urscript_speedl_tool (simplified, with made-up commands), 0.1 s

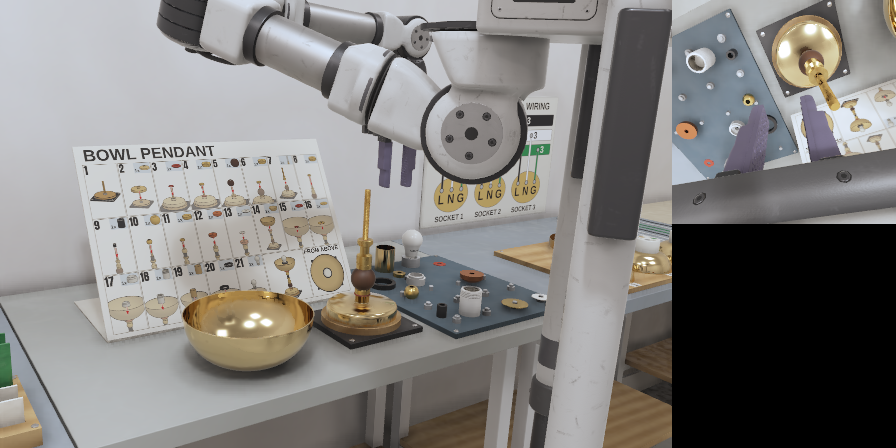R 105 183 1085, -1 100 0, -90 -1 -43, 30. Base. Camera 425, 1 23 97, 100 -4 0

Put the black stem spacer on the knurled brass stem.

speedl(in_tool([0.037, -0.123, 0.190, 0.01, 0.03, -0.34]), a=5)
rq_move(186)
set_base([0.000, 0.000, 0.00])
